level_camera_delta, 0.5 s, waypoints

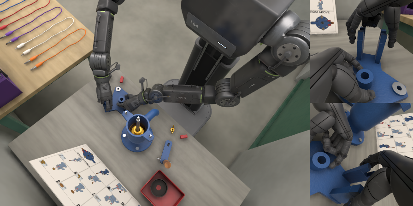R -143 894 375, -19 98 -7, 34 0 -94, 76, tips 13 -5 104, 20 83 105, 5 84 105, -8 34 55, -18 33 50. L -73 937 399, -53 72 45, 65 -1 76, 28, tips 13 -11 105, 13 -67 105, 5 -36 62, -8 -34 56, -17 -33 50. Base. Camera 962, 9 92 38, 100 -9 0

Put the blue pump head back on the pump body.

R500500500500500500488t500506500i500492500m500494500r500500500l500500500 L500500500500500500491t500493500i500507500m500499500r500499499l500500500 B500500500
